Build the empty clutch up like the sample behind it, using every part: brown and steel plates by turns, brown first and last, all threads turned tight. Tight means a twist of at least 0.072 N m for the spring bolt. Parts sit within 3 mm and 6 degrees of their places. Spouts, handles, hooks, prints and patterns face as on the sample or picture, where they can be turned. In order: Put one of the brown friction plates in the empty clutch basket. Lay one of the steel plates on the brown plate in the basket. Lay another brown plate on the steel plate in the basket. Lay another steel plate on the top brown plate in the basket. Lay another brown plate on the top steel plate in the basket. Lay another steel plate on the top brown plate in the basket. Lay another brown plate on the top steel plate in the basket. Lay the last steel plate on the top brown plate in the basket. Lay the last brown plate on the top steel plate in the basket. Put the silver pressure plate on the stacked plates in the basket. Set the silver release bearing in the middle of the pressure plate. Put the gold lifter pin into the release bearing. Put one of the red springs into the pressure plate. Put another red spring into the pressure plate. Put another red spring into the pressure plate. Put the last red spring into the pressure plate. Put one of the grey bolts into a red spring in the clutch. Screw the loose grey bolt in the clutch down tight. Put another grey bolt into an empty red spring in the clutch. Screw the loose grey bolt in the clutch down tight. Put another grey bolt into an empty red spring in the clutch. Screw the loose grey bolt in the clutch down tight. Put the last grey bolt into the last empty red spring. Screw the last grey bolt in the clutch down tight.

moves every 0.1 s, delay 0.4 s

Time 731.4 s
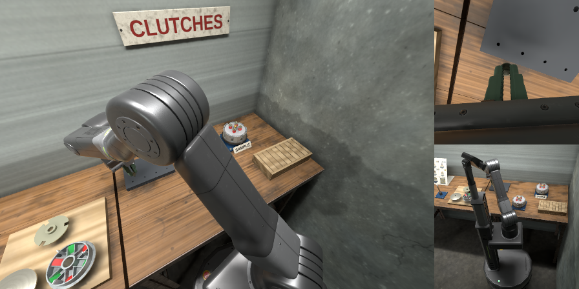C545 R413632346499600500552500585009e477531297 E550545

R565493494500451500500
R565493494501451500500
R565493493501451499500
R565493493501451499500
R564493494500451499500
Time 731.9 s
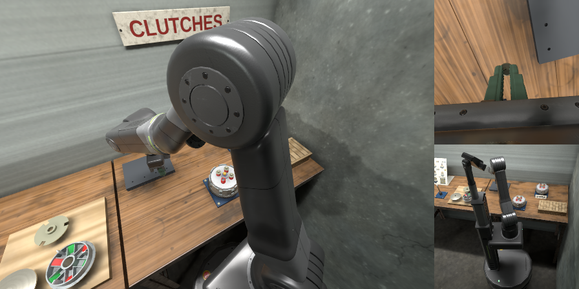C545 R447627343499600500463500593009e499516291 E550545

R564493494500451499500
R560494494500451499500
R553496495500452499500
R536499497500461499500
R518502499501472500500
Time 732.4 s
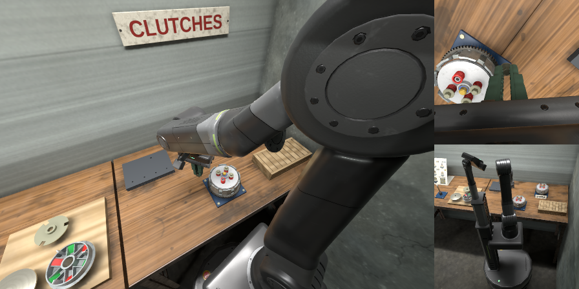C545 R481624339499600500404499527009e522508281 E550545

R506502500501485500500
hold
hold
hold
hold
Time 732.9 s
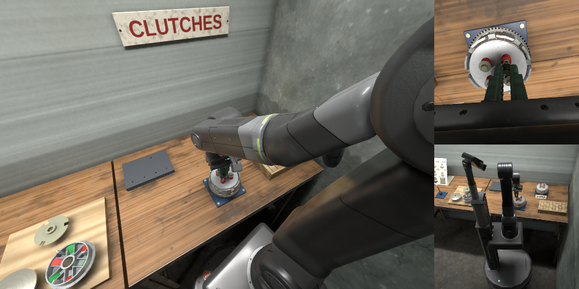C545 R501623336499600500409499458009e534506272 E550545

hold
R500500500
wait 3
R501502499
R501503499499499500500
R501505499
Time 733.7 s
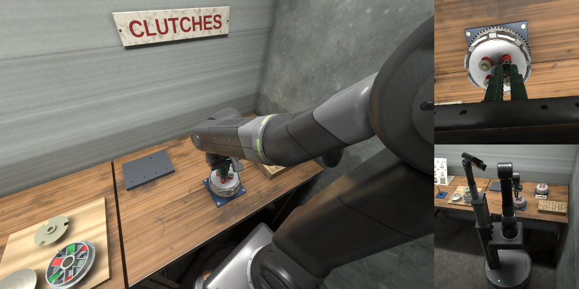C545 R501623336500600501410500457009e534506272 E550545

R501507500
R501508500
R501507500
R501505500
R501503500
hold
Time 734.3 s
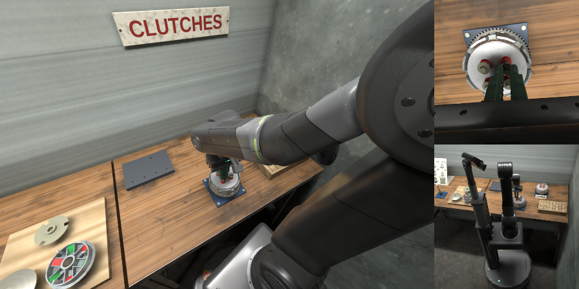C545 R501626336500600500410499456009e533507274 E550545

hold
R500501499500524499500
R500501499500547499500
R500501499500554500500
R501501499500555500500
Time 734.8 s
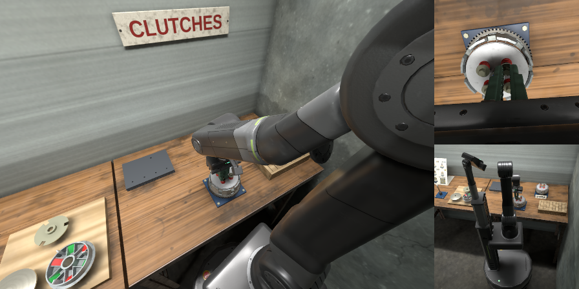C545 R501628336500600500410499456009e531507276 E550545

R501501499500556500500
R501501499500556500500
R501501499500555500500
R501501499500555500500
R501501499500556500500
